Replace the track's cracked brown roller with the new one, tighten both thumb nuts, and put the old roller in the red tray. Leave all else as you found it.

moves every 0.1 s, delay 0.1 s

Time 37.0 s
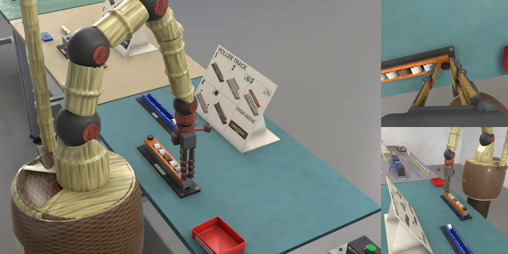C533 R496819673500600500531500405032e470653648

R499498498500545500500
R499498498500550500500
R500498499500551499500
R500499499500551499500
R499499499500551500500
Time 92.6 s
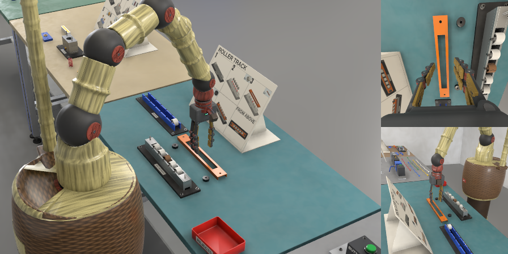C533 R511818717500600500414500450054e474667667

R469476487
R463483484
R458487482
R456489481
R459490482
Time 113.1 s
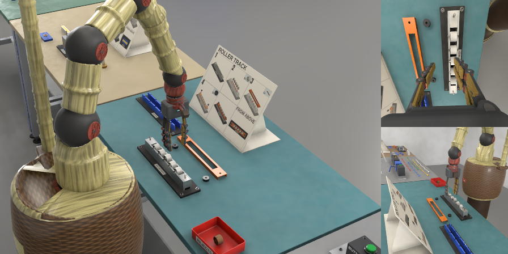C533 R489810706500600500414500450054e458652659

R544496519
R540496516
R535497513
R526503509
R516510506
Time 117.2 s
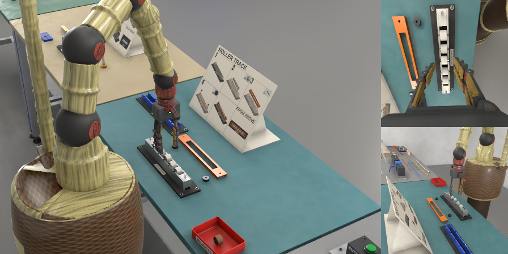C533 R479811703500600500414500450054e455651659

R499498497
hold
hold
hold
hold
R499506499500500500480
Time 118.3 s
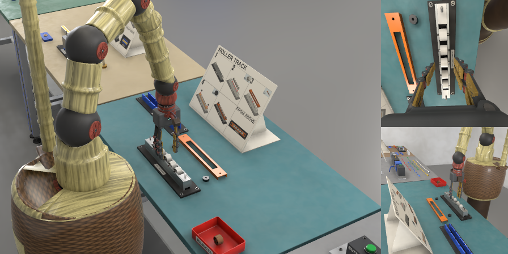C533 R479818703500600499414499450052e457655662

hold
R499499499
hold
hold
R500498499501500500479
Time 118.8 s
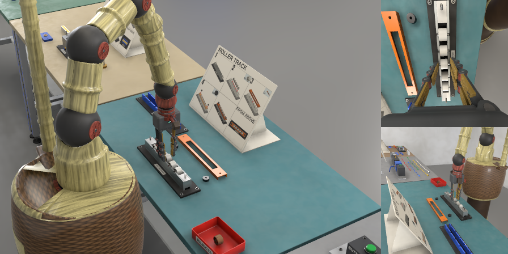C533 R479820703500600500414500450034e457657663

hold
R500498498500500500500
hold
R499499499
hold
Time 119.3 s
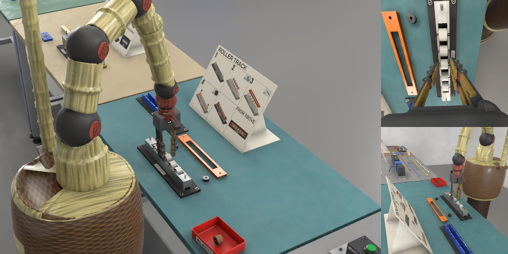C533 R479820702500600500414500450031e457657663

hold
hold
R499498500
R498498501
R498499501500500500490
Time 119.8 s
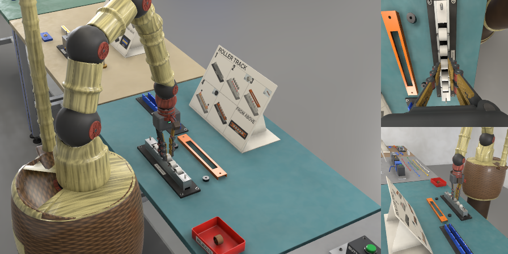C533 R479820703500600500414500450020e457657663

R499501500
R500502499
R500502499
hold
hold
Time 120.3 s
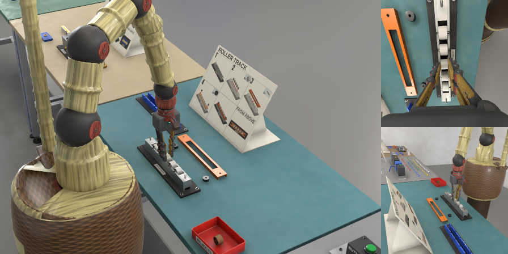C533 R479822703500600500414500450020e457658665

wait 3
R499498499500500500534
hold
hold
R500499498
hold
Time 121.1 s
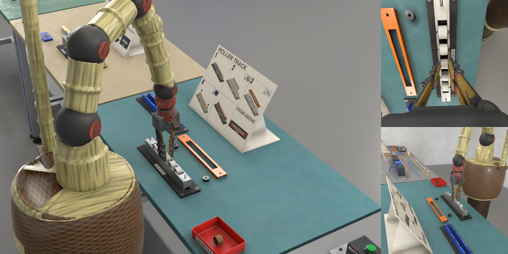C533 R478822704500600500414500450026e457658665

R500497498
R499490499
R501483500
R509477503
R518476506
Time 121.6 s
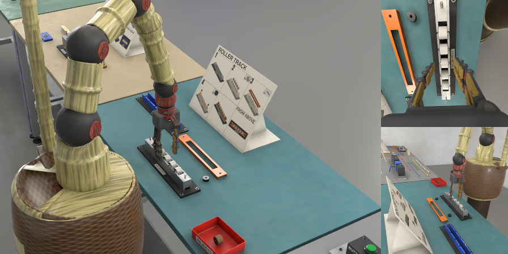C533 R479818704500600500414500450054e456656663

R531482511
R541490515
R546493517
R545493517
R541493515
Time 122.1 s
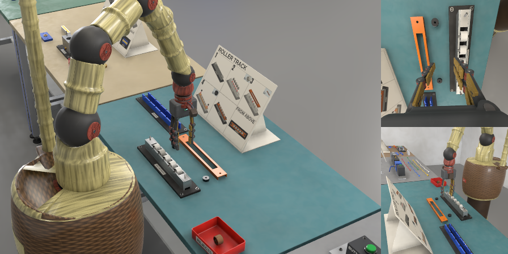C533 R496811710499600500414499450054e464656662

R535495513
R526502509
R517509506
R507511502
R502508500
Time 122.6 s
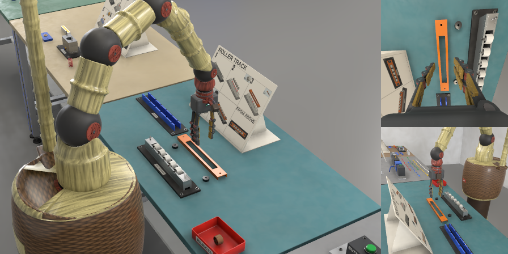C533 R513812717499600499414499450054e472662665

R499504498
hold
hold
hold
hold
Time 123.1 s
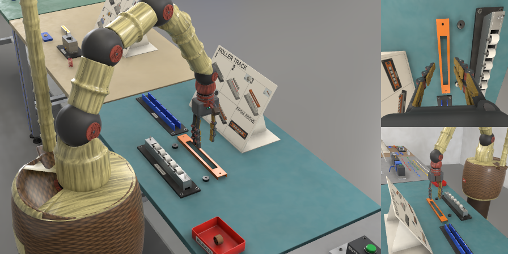C533 R514814717500600500414499450054e473664665

hold
R499507499
R499517499
R499527498
R499531498
R499528498
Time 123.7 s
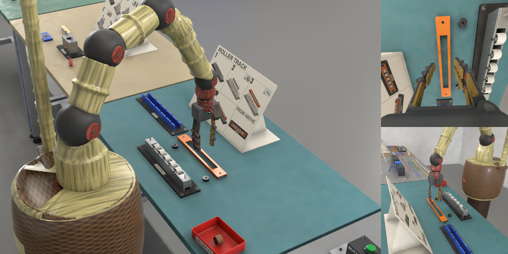C533 R514821718500600499414499450054e475669668

R499520499
R499513499
R499508498
R500503498
hold
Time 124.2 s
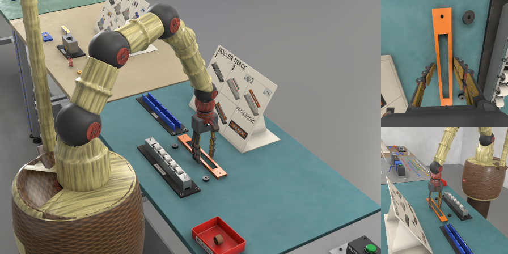C533 R514833718500600499414499450054e478677671

hold
hold
R499498499501500500475
hold
hold
hold
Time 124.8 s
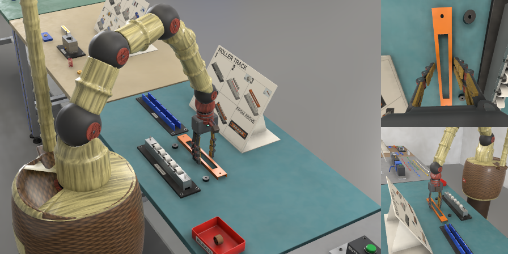C533 R514833718500600500414500450054e478677671

hold
hold
hold
R499497499
R499490499
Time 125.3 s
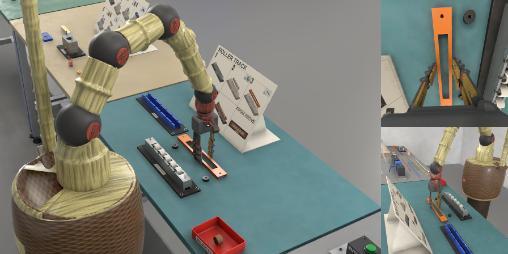C533 R514833718500600500414500450041e478677671

R500480499
R499468498
R496461496
R490459493
R483463489499500500500
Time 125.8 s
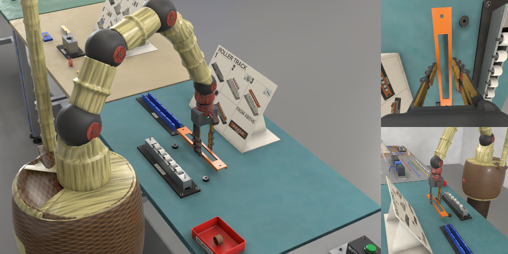C533 R513822717500600501414500450041e475668667

R474472484
R467481481
R462488477
R460492475
R460494475
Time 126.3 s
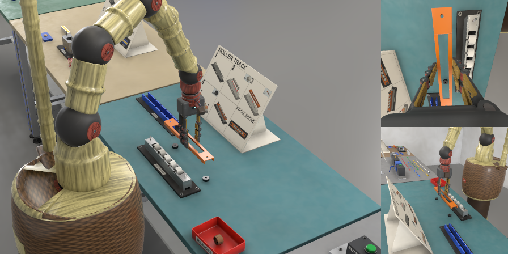C533 R499809709501600500414501450041e464654660

R463496477
R472502483
R481509488
R491511494
R497510498
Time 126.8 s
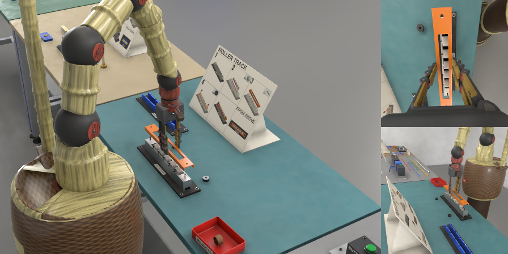C533 R482810699500600500414500450041e456650656

R500504499
hold
hold
hold
R499505498
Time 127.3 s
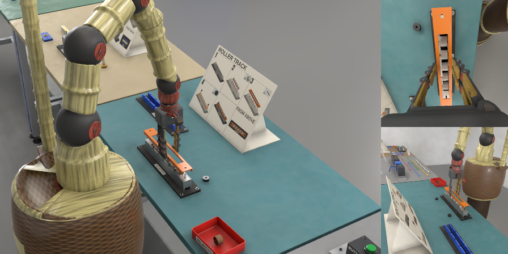C533 R481813699500600500414500450041e457651658

R499512498
R500513498
R500508499
R499506498
R499504498
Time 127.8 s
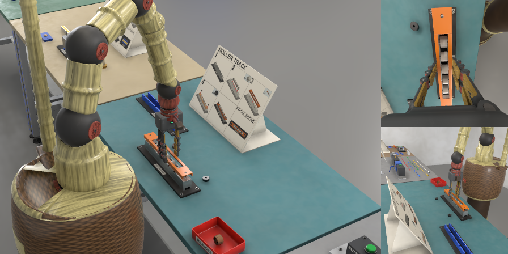C533 R481819698500600499414500450041e458655660

R499501499
R500499499
hold
hold
R499502499
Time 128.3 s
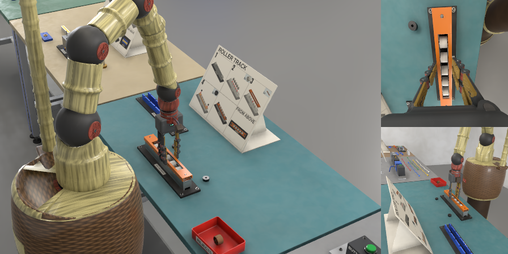C533 R481820698500600500414500450041e459657661

R499505499
R499507498
R500506498
R500503498
hold
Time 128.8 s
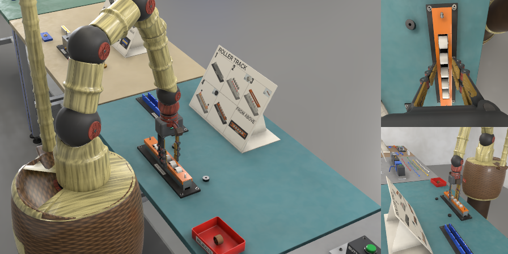C533 R481824698500600500414500450041e460659663

R499499499
hold
R499500499500500500513
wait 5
R500498499
R500491499
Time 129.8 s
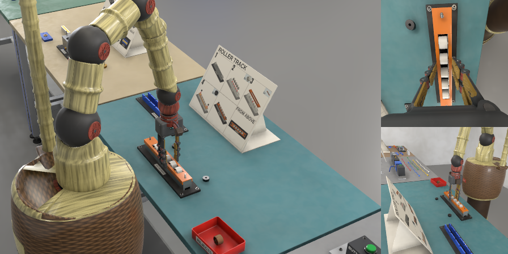C533 R481824698500600500414500450041e460659663

R500482500500498500500
R500474502500485500500
R499473507500471500500
R501480520500461500500
R503490532500456500500
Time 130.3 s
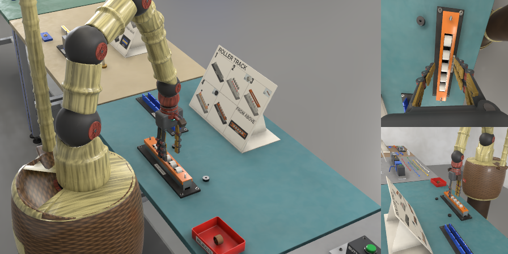C533 R481815700500600500426500432054e457653659

R504497541500452500500
R504499544500450500500
R504498544500449500500
R504497543501449500500
R503498539501452501500
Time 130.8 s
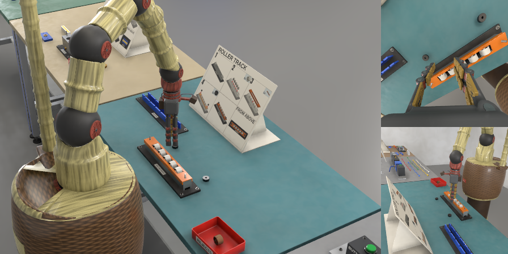C533 R484813722500600499506499400054e456658669

R503499535501456501500
R502505524501463500500
R501510513501471500500
R499511503501483500500
R499508499
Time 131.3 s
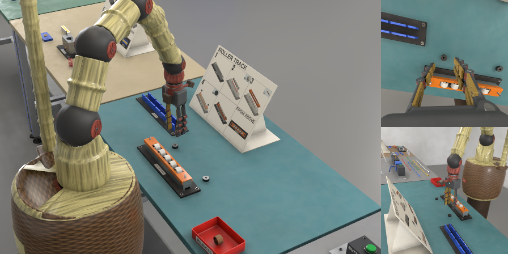C533 R485815738500600499573500431054e457666677

R499504498501499500500
hold
hold
hold
R500506499500500500485
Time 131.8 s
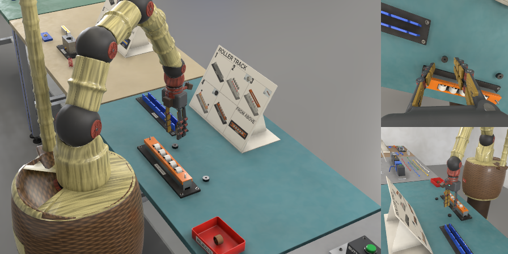C533 R485818738500600500577500436054e458668678

R500514499
R499522498
R499524498
R499521498
R499515499501500499500
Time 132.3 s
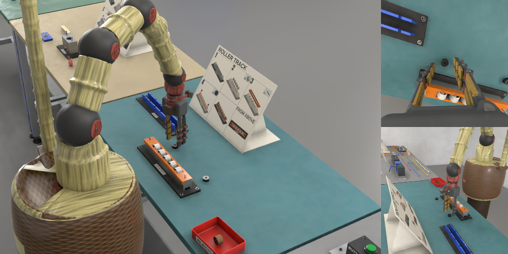C533 R485828738499600499577500436049e459674681

R499510498
R499506498
R500502499
hold
hold
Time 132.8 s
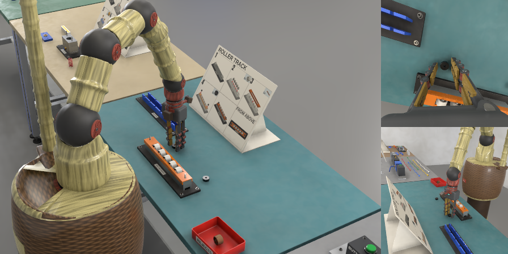C533 R485833738500600500577500436039e460679683

hold
R499498499500500500475
hold
hold
hold
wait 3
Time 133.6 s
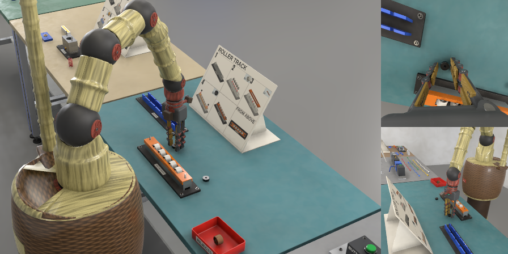C533 R485833738500600500577500436032e460679683

R500496498
R500490498
R499481499
R498470499500499500500
R496462498500497500500
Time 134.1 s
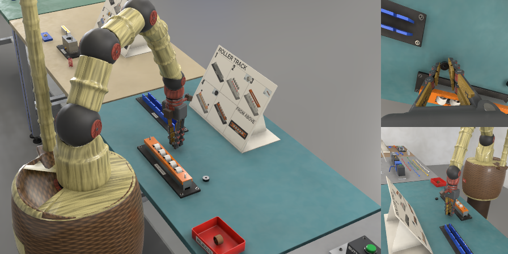C533 R485830738500600500577500436023e459676682

R490460497500495500500
R483463496500494500500
R474469494499494500500
R467477493499495501500
R463484492499495501500
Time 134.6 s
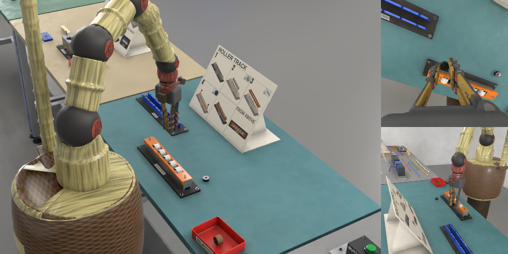C533 R478811737501600500582500443022e452661675

R463489492500495501500
R471497493500496500500
R480506494500496500500
R490510496
R497509498
